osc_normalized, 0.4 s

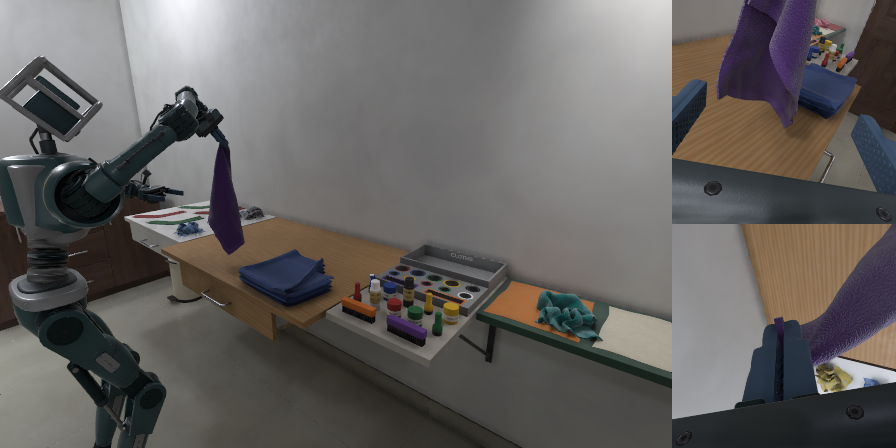R 562 -81 1319, 62 0 -79, -79 -3 -62, 3. L 438 175 1094, 47 -88 -10, -88 -47 -1, 110. Base. Camera -193 -1348 1403, 71 64 -29, 67 -74 -1

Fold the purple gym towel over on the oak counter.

[0.000, 0.000, 0.000, 0.000, 0.000, 0.000, 0.98, 0.000, 0.000, 0.000, 0.000, 0.000, 0.000, -1.00, 0.000, 0.000, 0.000]
